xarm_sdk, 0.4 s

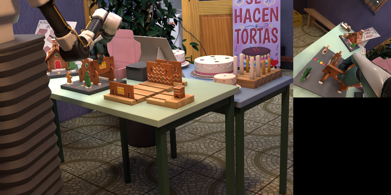R 502 -190 133, -1 5 -100, 49 87 4, 2, tips 16 36 124, 25 53 125, 8 54 125, -9 41 58, -21 38 54. Base. Camera -1359 -1033 536, 91 30 -29, 29 -95 -7
arm.set_servo_cartesian([501.6, -190.0, 133.0, 177.5, -1.9, 150.9])
arm.set_gripper_position(20)
arm.move_thumb(15.7, 36.3, 124.0)
arm.move_index(24.8, 53.2, 125.4)
arm.move_middle(7.6, 53.9, 124.8)
arm.move_ring(-9.4, 40.7, 57.5)
arm.move_little(-20.7, 38.1, 54.0)
base.move(0.0, 0.0, 0.0)

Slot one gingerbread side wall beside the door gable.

arm.set_servo_cartesian([501.2, -190.3, 122.3, 177.4, -1.5, 151.2])
arm.set_gripper_position(0)
arm.move_thumb(18.2, 60.5, 113.7)
arm.move_index(21.0, 40.8, 120.2)
arm.move_middle(5.5, 42.4, 118.5)
arm.move_ring(-9.5, 41.0, 57.5)
arm.move_little(-20.2, 38.1, 54.4)
base.move(0.0, -0.1, 0.0)
